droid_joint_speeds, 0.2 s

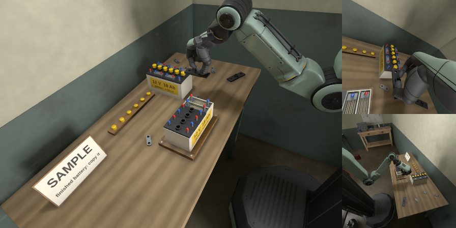R joints -9 3 127 -23 -98 32, 544 11 152, 3 2 -100, 84 -54 2, 5, tips 22 38 129, 24 70 131, 8 55 76, -13 52 67. Torso joints 678. Base. Camera 279 571 539, 42 -58 -70, -85 -52 -9

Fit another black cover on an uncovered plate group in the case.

[-0.78, -0.12, 0.13, -0.37, -0.28, 0.54, 1.00, 0.000, 0.000, 0.000, 0.000, 0.000, 0.000, 0.000, 0.000, 0.000, 0.000, 0.000, 0.000, 0.000, 0.000, 0.000, 0.00]
